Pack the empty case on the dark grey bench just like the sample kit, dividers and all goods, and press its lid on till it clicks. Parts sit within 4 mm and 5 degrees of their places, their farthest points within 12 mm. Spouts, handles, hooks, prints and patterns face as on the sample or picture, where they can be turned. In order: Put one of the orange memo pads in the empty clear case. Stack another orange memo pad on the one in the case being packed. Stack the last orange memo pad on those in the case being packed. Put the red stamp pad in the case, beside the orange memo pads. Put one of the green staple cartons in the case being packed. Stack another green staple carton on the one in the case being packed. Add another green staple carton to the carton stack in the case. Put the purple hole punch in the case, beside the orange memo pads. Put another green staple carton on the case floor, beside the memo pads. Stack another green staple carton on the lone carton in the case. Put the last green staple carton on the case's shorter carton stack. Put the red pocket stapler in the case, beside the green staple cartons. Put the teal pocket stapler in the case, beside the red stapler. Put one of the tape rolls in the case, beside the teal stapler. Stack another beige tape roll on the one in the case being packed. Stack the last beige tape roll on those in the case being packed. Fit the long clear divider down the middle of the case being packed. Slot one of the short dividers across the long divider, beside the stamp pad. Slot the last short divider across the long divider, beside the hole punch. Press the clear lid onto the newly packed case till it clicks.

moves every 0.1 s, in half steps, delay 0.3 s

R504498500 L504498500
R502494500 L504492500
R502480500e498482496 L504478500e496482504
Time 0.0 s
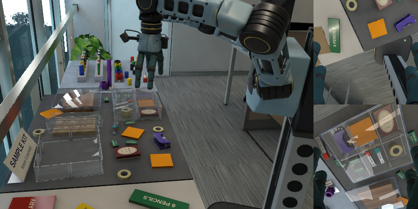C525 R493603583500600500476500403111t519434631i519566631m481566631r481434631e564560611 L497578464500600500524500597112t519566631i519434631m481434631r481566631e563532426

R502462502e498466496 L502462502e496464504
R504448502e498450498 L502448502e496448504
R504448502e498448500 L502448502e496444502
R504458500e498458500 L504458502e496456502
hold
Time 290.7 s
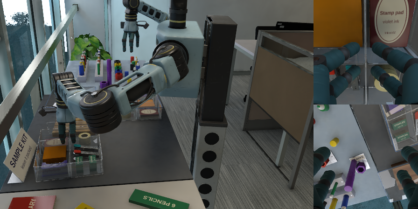C525 R470598631500600500478500402090t519447631i519553631m481553631r481447631e533576657 L423648488500600500478500598014t519515631i519485631m481485631r481515631e466588425

L490484584500506500500
L487490611500508500500
L484492627500508500500
L484492627500508500500
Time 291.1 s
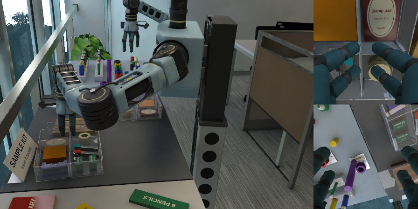C525 R470598631500600500478500402090t519447631i519553631m481553631r481447631e533576657 L422642493499600500479500598014t519515631i519485631m481485631r481515631e462587429

L489492604
L492494574
L498496542502502502500
L499498518
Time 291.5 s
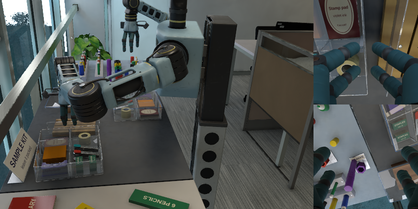C525 R470598631500600500478500402090t519447631i519553631m481553631r481447631e533576657 L420641512500600500483500599014t519515631i519485631m481485631r481515631e452589445

hold
hold
hold
L502510498
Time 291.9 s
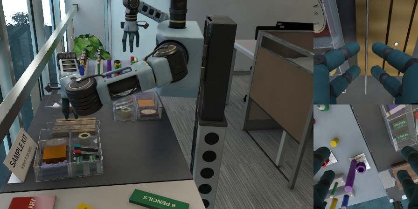C525 R470598631500600500478500402090t519447631i519553631m481553631r481447631e533576657 L419640520500600500484500599014t519515631i519485631m481485631r481515631e450589450

L502520498500502500500
L500532498
L500538498
L500538498
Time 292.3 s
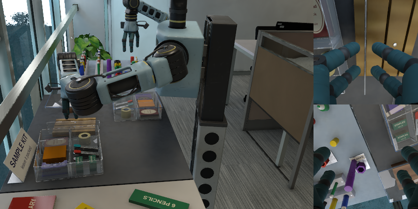C525 R470598631500600500478500402090t519447631i519553631m481553631r481447631e534576657 L419641520500600500485500599014t519515631i519485631m481485631r481515631e450589450

L502534498
hold
hold
L502504498
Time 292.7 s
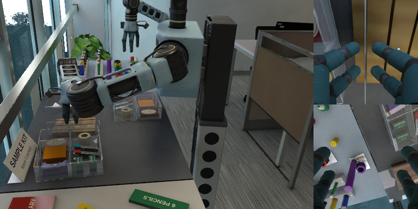C525 R470598631500600500478500402090t519447631i519553631m481553631r481447631e534576657 L419647520500600500485500599014t519515631i519485631m481485631r481515631e451592450

hold
hold
hold
Lt500496500i500504500m500505500r500496500
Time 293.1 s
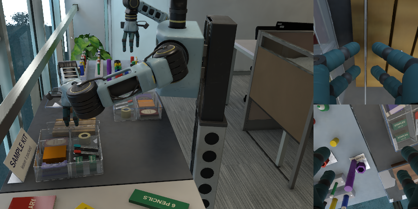C525 R470598631500600500478500402090t519447631i519553631m481553631r481447631e534576657 L419649520500600500485500599014t519515631i519485631m481485631r481515631e451592450

hold
Lt500496500m500505500r500496500
Lt500496500i500504500m500505500r500496500
Lt500496500i500504500m500505500r500496500
Lt500496500i500504500m500505500r500496500
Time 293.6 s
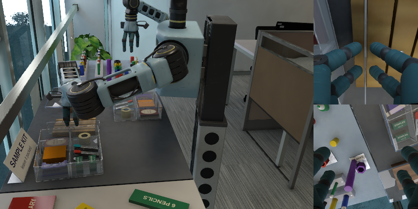C525 R470598631500600500478500402090t519447631i519553631m481553631r481447631e534576657 L419649520500600500485500599007t519512631i519488631m481489631r481512631e451592450

Lt500496500i500504500m500504500r500496500
Lt500501500i500504500m500500499r500501500
Lt500498499i500503499m500505498r500497499
Lt500494497i500508496m500511495r500490496
Lt500489495i500513493m500516492r500484492
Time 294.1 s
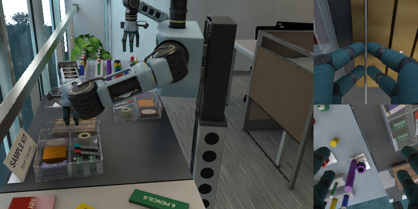C525 R470598631500600500478500402090t519447631i519553631m481553631r481447631e534576657 L419649520500600500485500599000t519508631i519492631m481493632r481508631e451592450

Lt500489495i500514493m500516492r500483492
Lr500484492
Lm500516492
L502496498
